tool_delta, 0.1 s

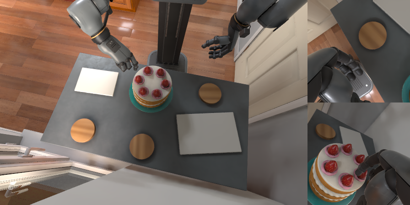R -115 543 350, 0 100 0, 81 0 -59, 43, tips 17 6 124, 27 87 125, 6 43 74, -13 40 66. L 233 547 423, -74 67 7, -67 -74 6, 51, tips 17 -13 123, 27 -80 124, 6 -81 124, -16 -80 121. Base. Camera 1614, 0 95 33, 100 0 0

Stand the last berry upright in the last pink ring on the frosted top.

R500446489501501500501t500500500i500499500m500501501r500500501 L500500500500500500501t500500500i500499500m500500500r500500500 B500500500
